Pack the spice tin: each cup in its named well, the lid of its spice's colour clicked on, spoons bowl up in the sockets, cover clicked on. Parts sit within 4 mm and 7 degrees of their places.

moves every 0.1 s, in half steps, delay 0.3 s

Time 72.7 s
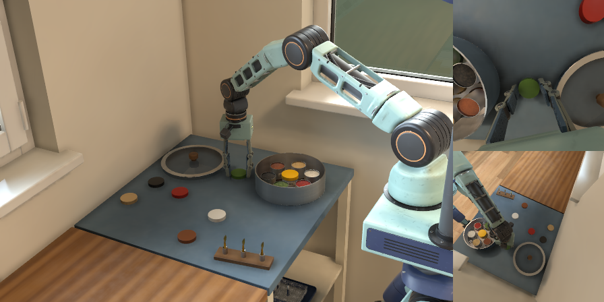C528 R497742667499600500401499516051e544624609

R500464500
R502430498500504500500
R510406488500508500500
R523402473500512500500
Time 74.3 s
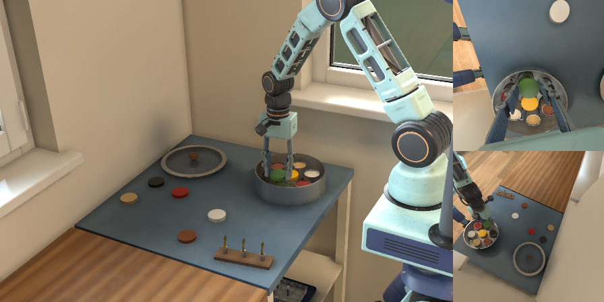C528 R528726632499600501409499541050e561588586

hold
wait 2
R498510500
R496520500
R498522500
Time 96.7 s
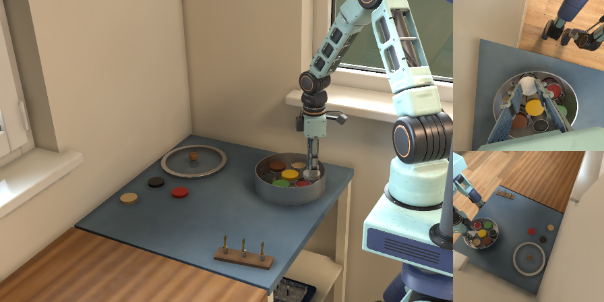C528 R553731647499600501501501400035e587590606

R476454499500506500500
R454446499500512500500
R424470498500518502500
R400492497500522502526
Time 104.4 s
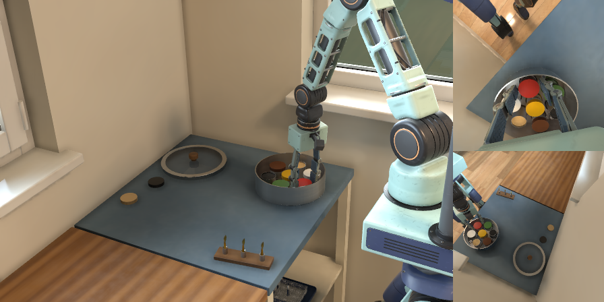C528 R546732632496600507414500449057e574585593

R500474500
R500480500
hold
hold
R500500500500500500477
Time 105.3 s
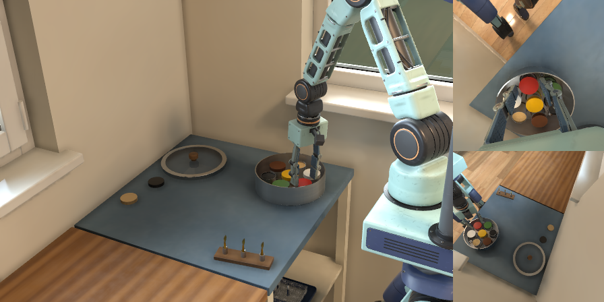C528 R546729631496600507414500449049e576583591

R492508514
R485516524
R490522518
R498522504
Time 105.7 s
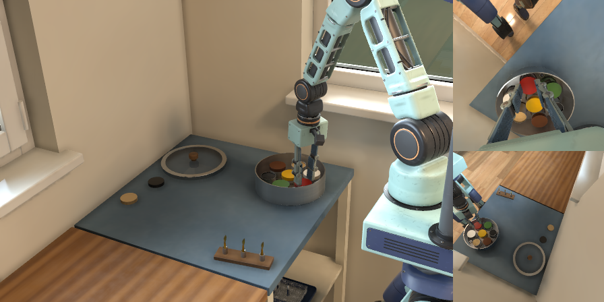C528 R545729632496600507414500449034e575584592

R498524504
R498522504502500500500
hold
hold
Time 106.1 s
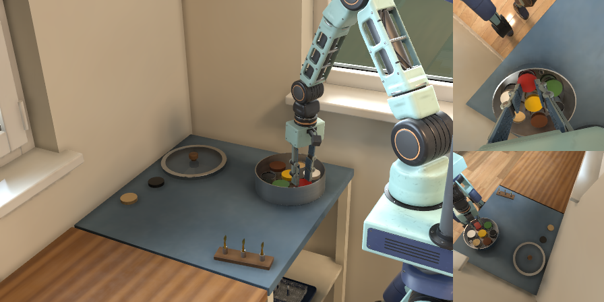C528 R544731634496600506414500448035e574586594

hold
R498498506502500502507
R492478508
R470468511506496502500
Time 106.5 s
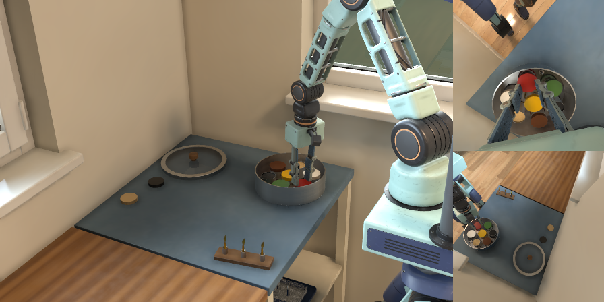C528 R544731634496600506414500448035e573586594

R444470512508492504500
R419482518508490504500
R407494522508490504526
R399498523508490506500
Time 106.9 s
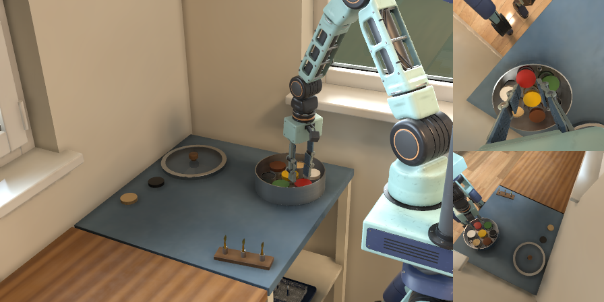C528 R539726636495600508415500447042e573584591

R399500523508488506500
R401500523510488506500
R397500523510488508500
R397500521508490508500
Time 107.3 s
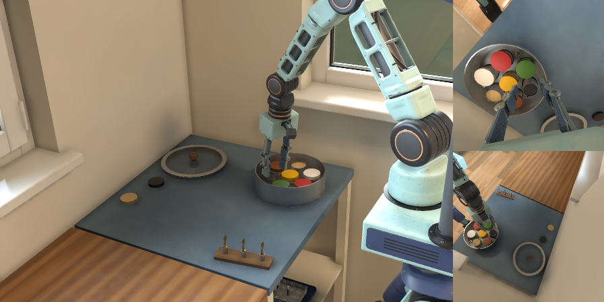C528 R519724640491599513420500440066e564589591

R401500523508490508500
R399500523508488508500
R399500521508488508500
R401500521508488508500
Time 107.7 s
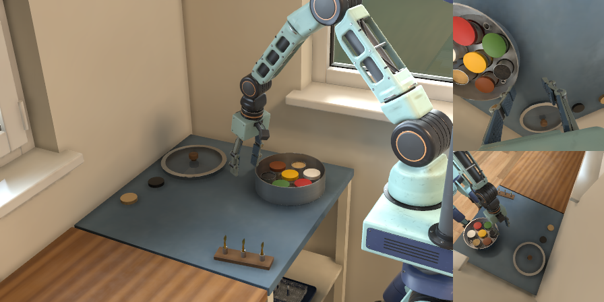C528 R497724645485597518425500434068e555596593

R397500523510488508500
R401500523508488508500
R397500523508488510500
R399500523508490510500e468558517
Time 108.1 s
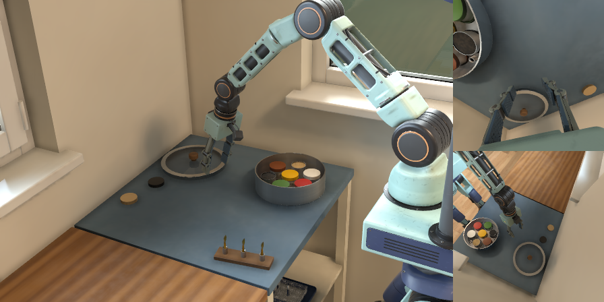C528 R475724649478595521431500427068e546605594

R399500523508488510500
R403504523508488510500
R407510524506490508500
R421522518506492508500
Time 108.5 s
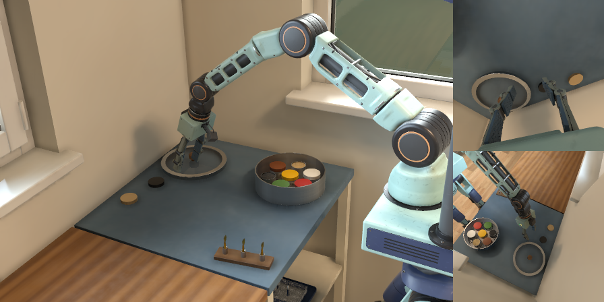C528 R453724654471593524438501422068e538618598

R444532514506492508500
R472530509
R492522504502498504500
R500512500
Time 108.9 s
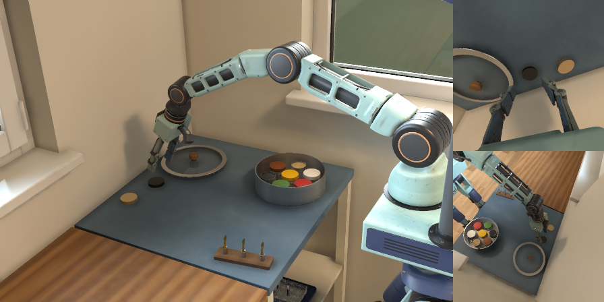C528 R435728658464590525443501418068e531636600

hold
hold
hold
hold
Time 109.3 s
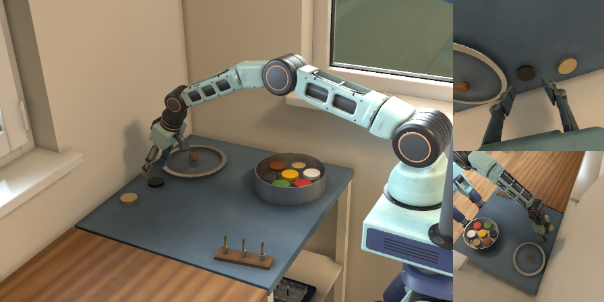C528 R432732658462589525445500417068e530638600

R500524500
R500544502
R500548502
R500532502
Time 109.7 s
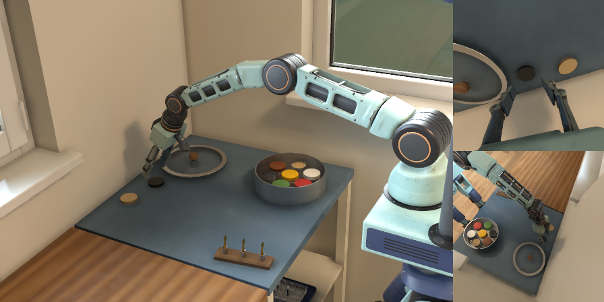C528 R432733659462589526445500417068e530639600

R500518498
R500506500
hold
R502502500500500500460
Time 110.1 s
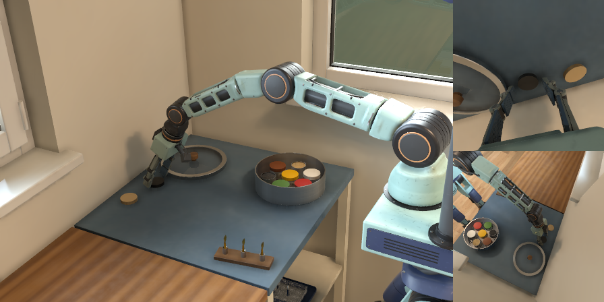C528 R432741659462589526445500417068e529644601

R500500500500500500460
R500500500500500500460
R500500500500500500460
R500502500500500500490
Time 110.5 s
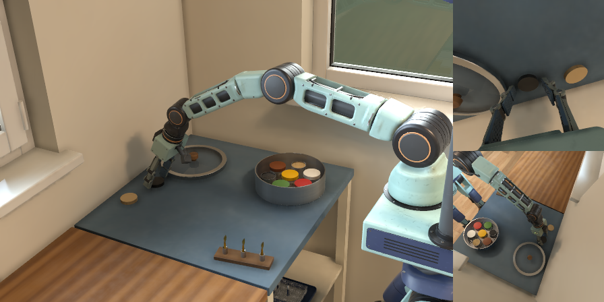C528 R433741659462589526445500417057e529644601

R500502500500500500490
R500496500500498500490
R504470498500496500500
R512440498500492500500
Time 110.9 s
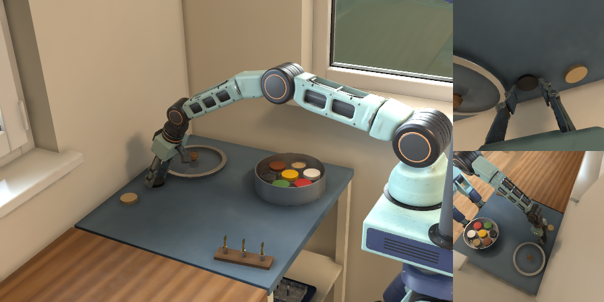C528 R433741659462589526445500417050e529644601

R536426495500488500500
R562436490498486498500
R582452486498484498500
R595470483498482500500
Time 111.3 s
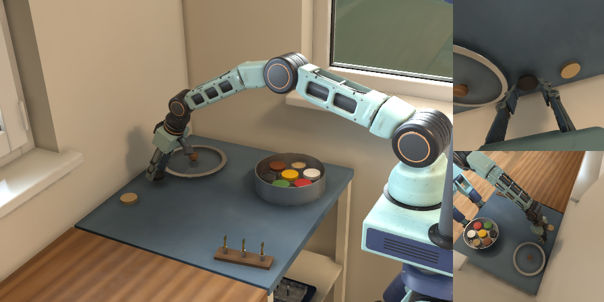C528 R436731658460589524450501414050e534632602

R599484483498482500500
R601488483498482498500
R602488483498482498500
R600488485498484500500
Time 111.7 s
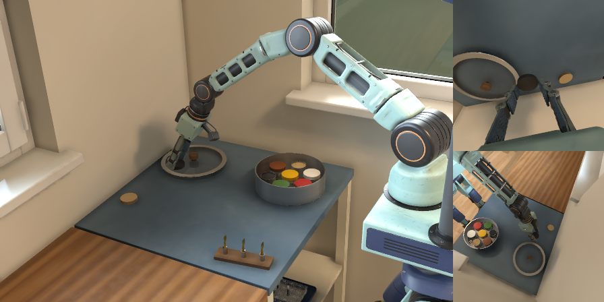C528 R456723655457589519460501408050e549613606

R600488485498484500500
R600490485498482500500
R600490485498482498500
R602488485498482498500
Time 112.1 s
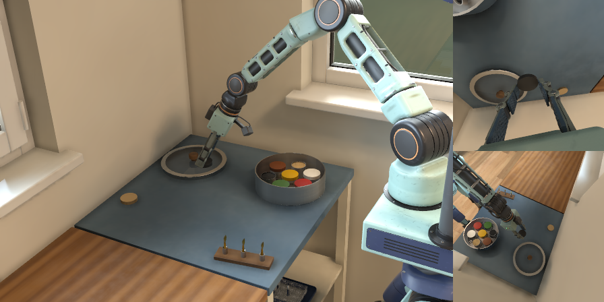C528 R478721652456589514472501404050e568602610

R600488485500482500500
R598492487500484500500
R596500487498484500500
R592512486498484500500
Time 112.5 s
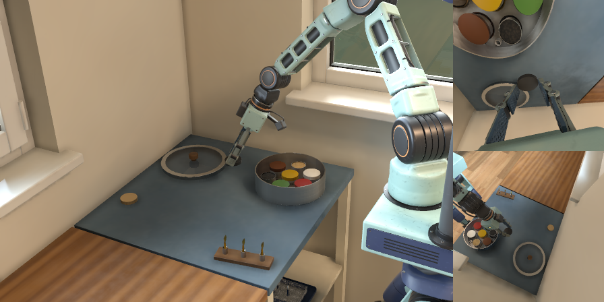C528 R500718649455589508485501401050e588596612

R568530490498486500500
R536544495498488500500
R514542498
R506528500
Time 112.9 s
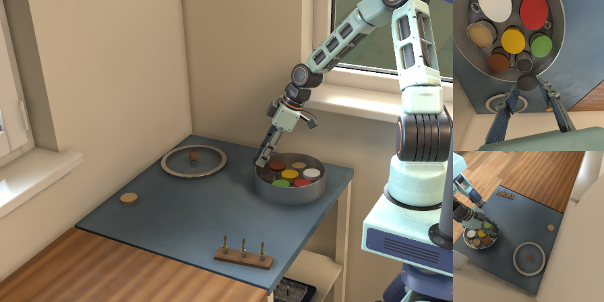C528 R519720646454589503496501400050e606596615

R502512498
hold
R500500500
R500500500500498500500
